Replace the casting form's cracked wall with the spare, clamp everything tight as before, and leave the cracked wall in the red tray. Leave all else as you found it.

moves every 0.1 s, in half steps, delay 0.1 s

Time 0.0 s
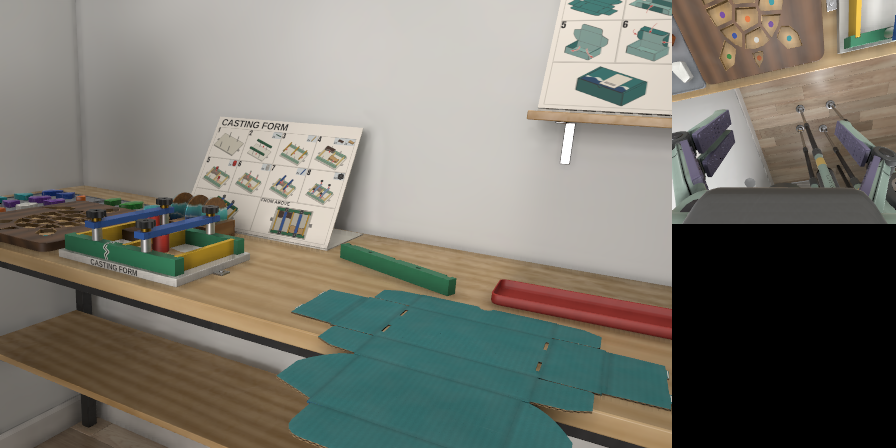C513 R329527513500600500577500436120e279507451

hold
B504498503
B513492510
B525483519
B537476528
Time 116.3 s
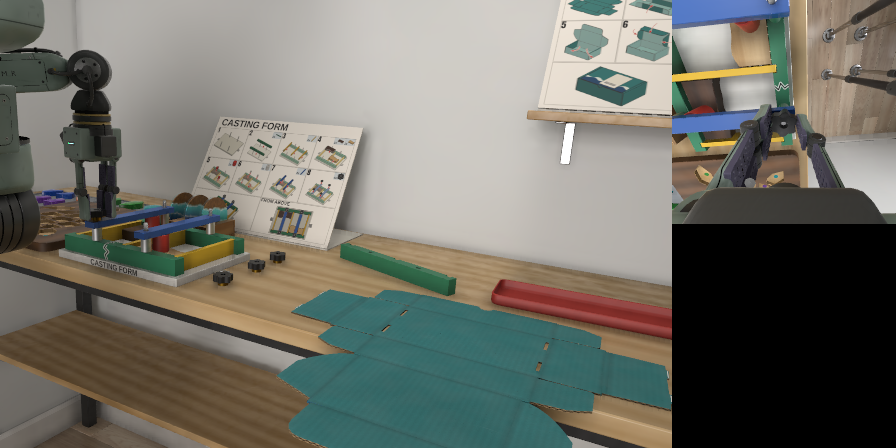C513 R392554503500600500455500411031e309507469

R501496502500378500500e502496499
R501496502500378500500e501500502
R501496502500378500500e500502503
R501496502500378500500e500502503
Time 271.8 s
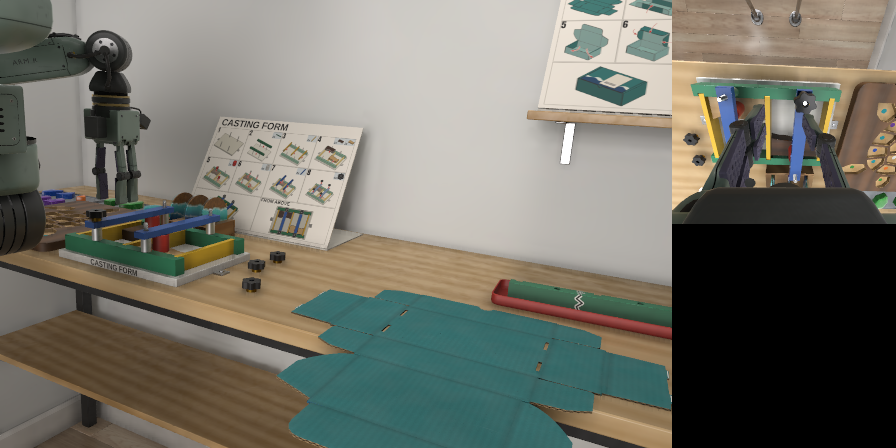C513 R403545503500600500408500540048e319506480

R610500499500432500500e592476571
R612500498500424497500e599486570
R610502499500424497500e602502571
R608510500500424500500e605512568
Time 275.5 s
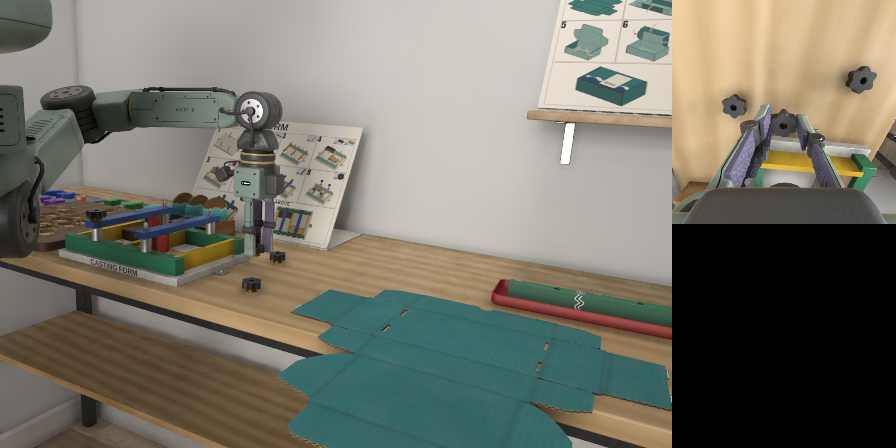C513 R466566503500600500472500404031e377513517

R481460517498398501500e482486493
R479462519500396500500e477482490
R477466520500398500500e480490493
R477464520500398500500e479484489
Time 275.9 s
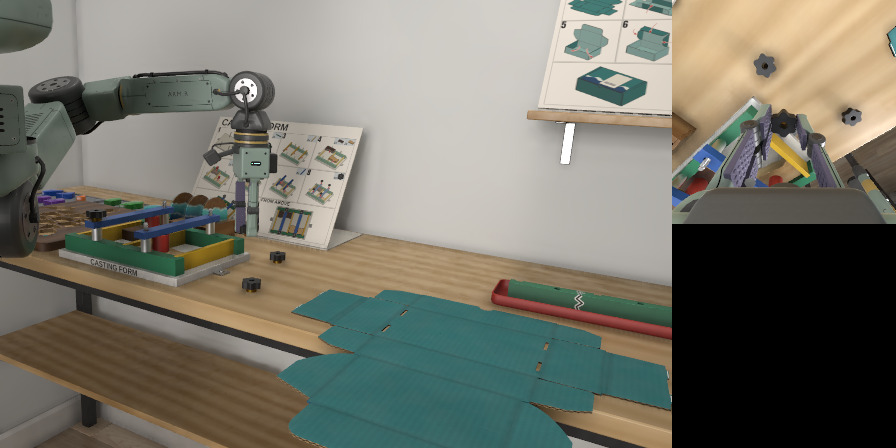C513 R461556507500600500552500415031e372509515

R476466521498398501500e480490493
R476466521500398503500e480484490
R477468523501396502500e479484489
R475470524501396502500e476488488
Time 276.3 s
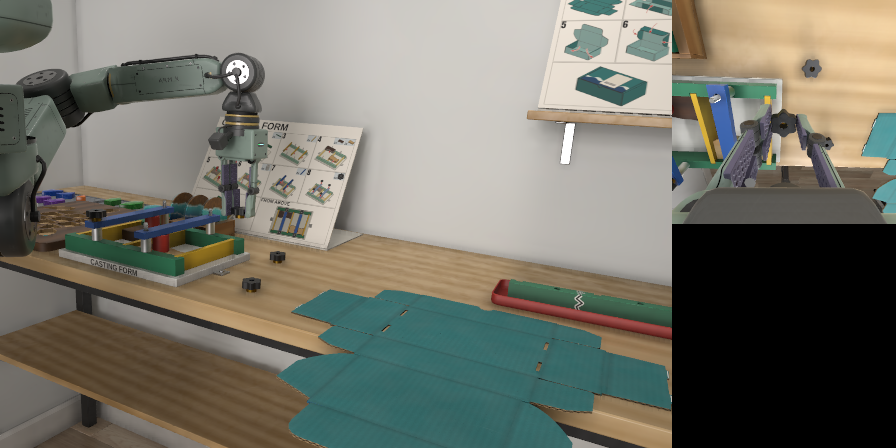C513 R456549512500600500597500475031e368505513

R472474526500398500500e476492491
R469478529500396500500e473494491
R468486527500398500500e470490487
R467496530500398500500e471502492
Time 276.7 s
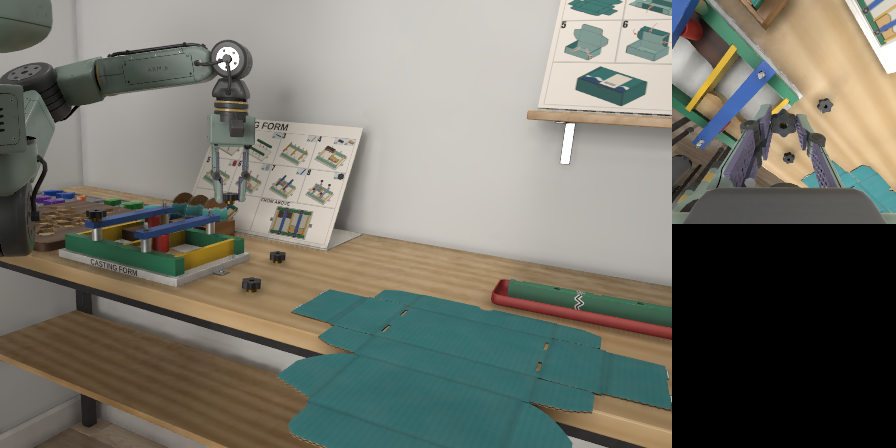C513 R451545517500600500592500540031e364504511

R466504531500398500500e469498489
R464510532500396500500e467484480
R466510528501402502500e469472473
R469512526500414500500e473476475
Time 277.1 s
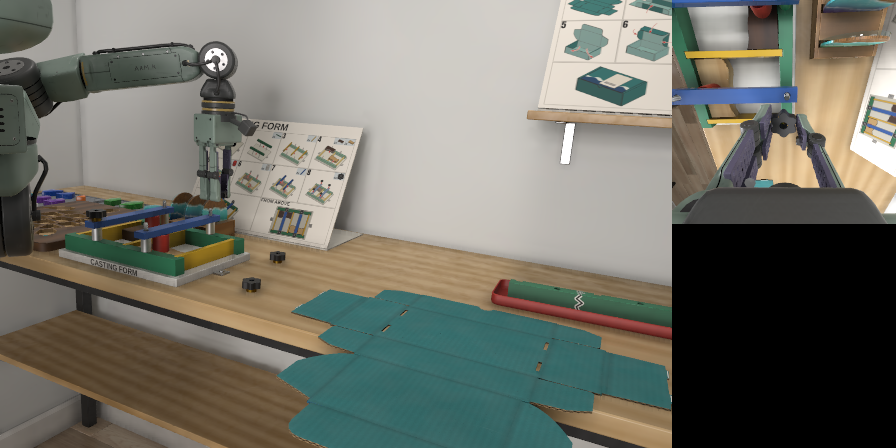C513 R443546523500600500540500592031e357503508

R480510520500440500500e482484483
R490506510500474500500e492492493
hold
R500500500500500500500
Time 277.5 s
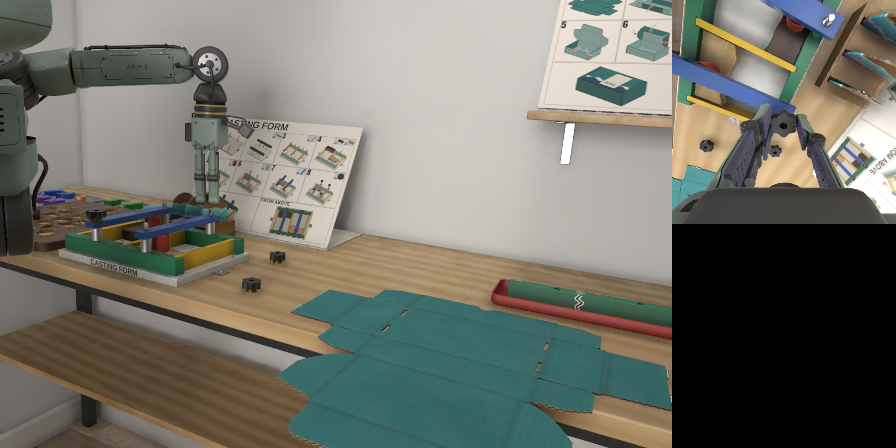C513 R440548527500600500506500600031e353499504

hold
R502504499
R502516499
R500524500
R500528500
